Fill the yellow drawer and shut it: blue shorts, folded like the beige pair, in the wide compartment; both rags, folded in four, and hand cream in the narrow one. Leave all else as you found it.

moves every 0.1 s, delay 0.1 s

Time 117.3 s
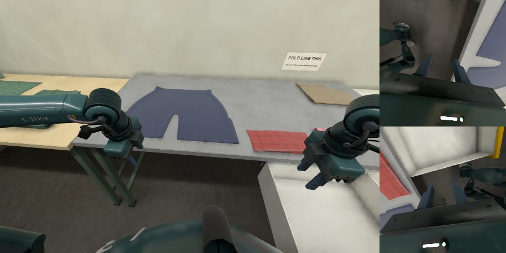C542 R581597304500600500486500401044e629518252 L458599328502598517514483597050e385538296 E508542

B538531461
B542533457
B543534455
B544535454
B545536453
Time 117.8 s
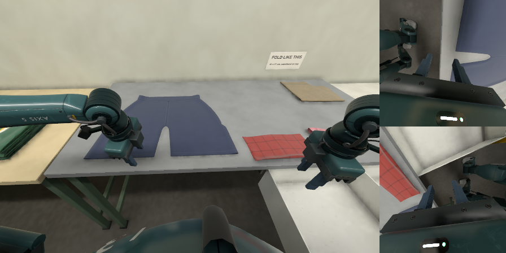C542 R581597304500600500486500401044e629518252 L458599328502599517514483598050e385538295 E508542

B545536454
B543534456
B540532459
B537530461
B533527466
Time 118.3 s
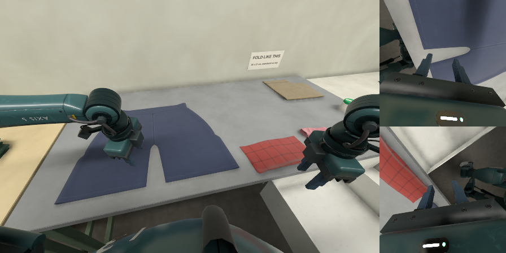C542 R581597304500600500486500401044e629518252 L458599328502599517514483598050e385538295 E508542

B528523471
B523519476
B517514482
B511509488
hold
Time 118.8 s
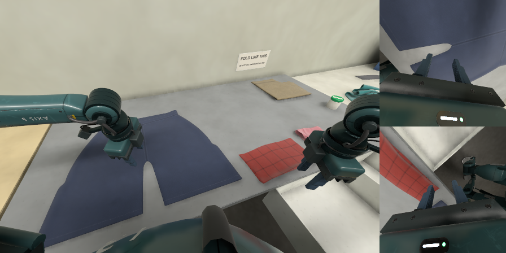C542 R581597304500600500486500401044e629518252 L458599328502599517514483598050e385538295 E508542

hold
hold
hold
hold
hold
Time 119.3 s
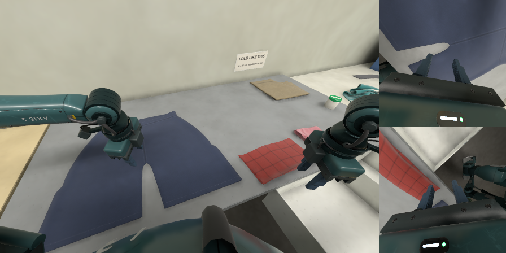C542 R581597304500600500486500401044e629518252 L458599328502598517514483598050e385538295 E508542

hold
E505502
E524511
E549523
E566531
E562529
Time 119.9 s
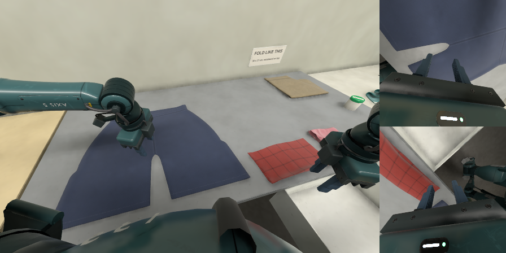C545 R589596295500600500475500403044e630517237 L469598333504598517525483595050e393537309 E515545

hold
hold
hold
hold
hold
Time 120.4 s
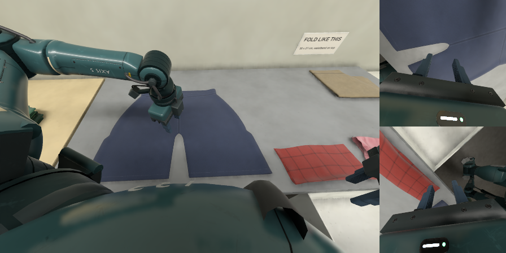C550 R598594279500600500458500409044e629516215 L487597338507598516542483589050e408535327 E525550

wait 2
L500503514500507501500
L500505528500513503500
L500507534500515504500
L500507534500516504500
L500506534500516503500
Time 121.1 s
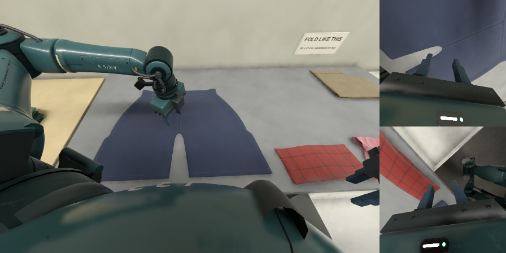C550 R598594279500600500458500409044e629516215 L487598347506599515555485582050e410536328 E525550

L500506535501516503500
L500506534501516503500
L500507534500516504500
L500507534500516504500
L500506534501516503500
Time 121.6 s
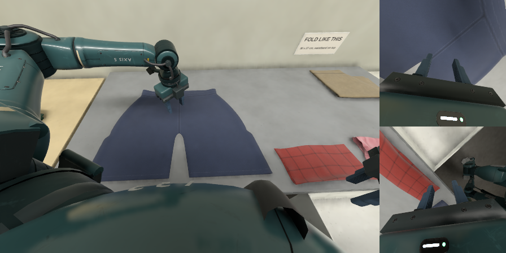C550 R598594279500600500458500409044e629516215 L487602367503599512579491560050e417538333 E525550

L500506534501515503500e516498507
L500506534500515503500
L500506534501516503500
L500507534501516504500
L500510535500514503500
